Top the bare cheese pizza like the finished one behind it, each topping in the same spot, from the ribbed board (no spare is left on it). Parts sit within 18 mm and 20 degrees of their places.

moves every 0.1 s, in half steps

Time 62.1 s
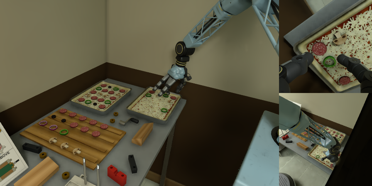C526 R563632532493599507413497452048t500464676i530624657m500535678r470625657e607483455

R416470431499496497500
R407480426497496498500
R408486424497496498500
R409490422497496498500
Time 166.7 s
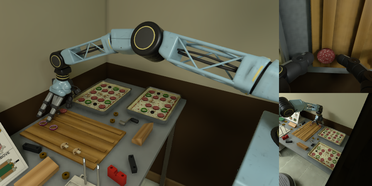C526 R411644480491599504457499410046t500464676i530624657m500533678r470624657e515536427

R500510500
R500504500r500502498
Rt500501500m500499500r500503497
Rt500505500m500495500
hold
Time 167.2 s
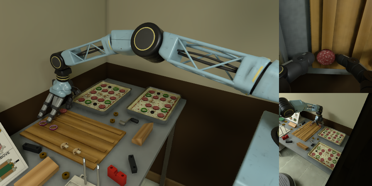C526 R411645480490599504457499410042t500466676i530624657m500531678r470621661e514537427

Rt500505500
Rt500501500m500499500
Rt500502499i500499501m500496499r500503497
Ri500496503r500500499
Rt500503499i500495504m500495499r500499501
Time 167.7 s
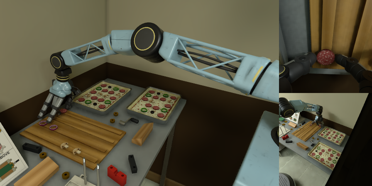C526 R411645480490599504457499410037t500469676i530623659m500529678r470618663e515537427

Ri500495504
Ri500493505r500501499
Ri500493505
R500498500t500502500i500494504r500499501
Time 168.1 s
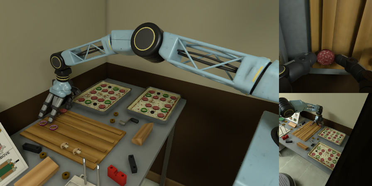C526 R411645480490599504457499410036t500470675i530615665m500529678r470617663e515537427

R500488500r500497502
R503472502
R520450505500506500500r500499500
R544440508499512497500r500498501
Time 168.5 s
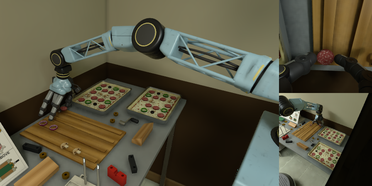C526 R412640481490599504456499410035t500470676i530612667m500528678r470614665e516532428

R573442514498516496500e554404535
R595454517497518498500i500501500e569400541
R610468522497520498500e573402537
R615476522497520498500
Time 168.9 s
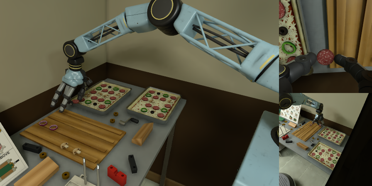C526 R430630484492600504445499417035t500470676i530613666m500528678r470613666e529511435

R615484522495520497500
R615488522495520497500i500501499
R617492523495518497500
R615494522495518497500
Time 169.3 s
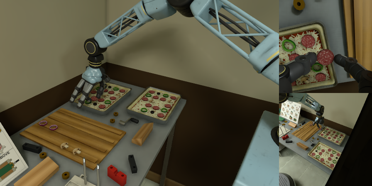C526 R453628489494600503434498425034t500470676i530613666m500528678r470613666e543496439

R615498522496520495500i500499500
R615500522497520498500
R615504522497520498500
R617506523495520497500
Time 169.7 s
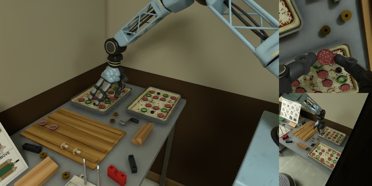C526 R477628493495600502424497435034t500470676i530612666m500527678r470613666e556486442

R615512522495520497500
R611516520497518498500
R604524518497518498500
R590530517497516498500
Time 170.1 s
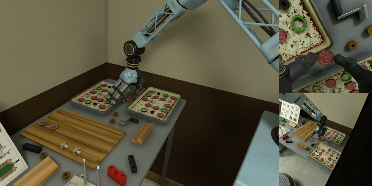C526 R497630497496600500417497445034t500470676i530612666m500527678r470613666e567482445

R562534514497512498500
R535532507498508499500
R515522502
hold
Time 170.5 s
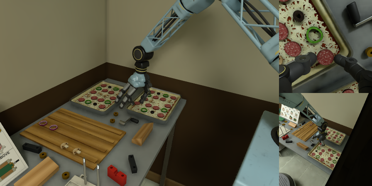C526 R509637499497600499412496452034t500470676i530612666m500527678r470613666e571484448

hold
hold
R499510497
R499522497501502498500m500498500
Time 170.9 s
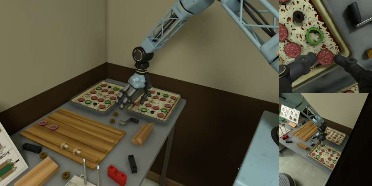C526 R509639499497600499412497452034t500470676i530612666m500527678r470613666e570484448

R499522497t500501500m500499500
R498512499t500499500m500501500
R500506500
Rt500498500m500501500
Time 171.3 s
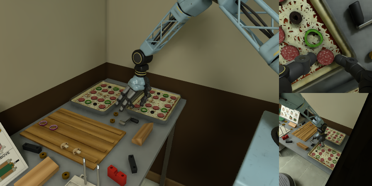C526 R509641499498600499412498453036t500469676i530612666m500529678r470613666e569486448

Rm500501500
Rt500497500m500503500
Rt500497500m500503500
Rt500497500i500503498r500503498
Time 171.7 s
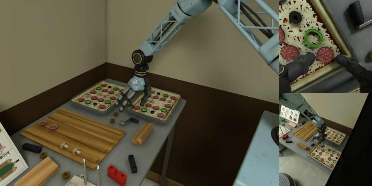C526 R509641499498600499412498453042t500466676i530612666m500531678r470613666e569486449

R500498500i500508495m500502500r500507495
R500486500i500509493r500509493
R498474496500502500500i500507494r500508494
R490468485500512500500i500503497
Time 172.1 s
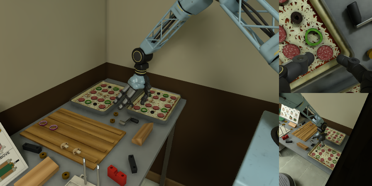C526 R509638499498600499411498454045t500465676i530619662m500533678r470623659e569485448

R480472472500524500500r500503497
R469478458500534500500i500508493
R465482449500538500500i500505496
R463486445498540499500i500505496
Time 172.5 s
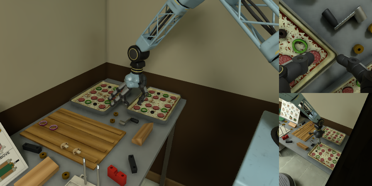C526 R503634491497600500404497473045t500465676i530623658m500533678r470624657e564479441

R464490443498540499500
R461492444500540500500
R461494444500540500500
R460494443500540500500
